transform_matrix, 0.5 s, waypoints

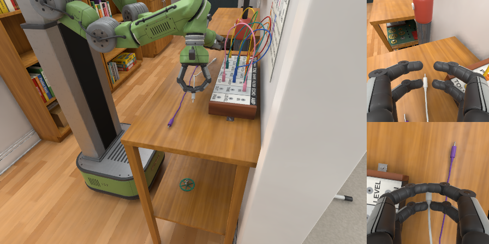R 533 -198 822, 6 -34 -94, -98 -18 0, 0, tips 19 -4 131, 18 5 131, -18 11 130, -18 -8 130. L 535 225 846, 32 79 -53, 93 -38 0, 16, tips 18 16 131, 18 -16 131, -18 -16 131, -18 16 131. Base. Camera 687 -801 1183, -25 75 -61, 96 28 -4
right matrix: 0.169 -0.984 0.057 0.533 -0.924 -0.179 -0.338 -0.198 0.343 0.005 -0.939 0.822; gripper: 0.000; thumb: 0.019 -0.004 0.131; index: 0.018 0.005 0.131; middle: -0.018 0.011 0.130; ring: -0.018 -0.008 0.130
left matrix: 0.199 0.925 0.323 0.535 0.489 -0.379 0.786 0.225 0.850 0.001 -0.528 0.846; gripper: 0.016; thumb: 0.018 0.016 0.131; index: 0.018 -0.016 0.131; middle: -0.018 -0.016 0.131; ring: -0.018 0.016 0.131
base: 0.000 0.000 0.000

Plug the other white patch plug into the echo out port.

right matrix: 0.169 -0.984 0.057 0.533 -0.924 -0.178 -0.338 -0.198 0.343 0.005 -0.939 0.822; thumb: 0.019 0.015 0.115; index: 0.018 -0.025 0.105; middle: -0.018 -0.017 0.109; ring: -0.018 0.019 0.109
left matrix: 0.167 0.949 0.266 0.530 0.504 -0.314 0.805 0.227 0.847 0.000 -0.531 0.776; gripper: 0.017
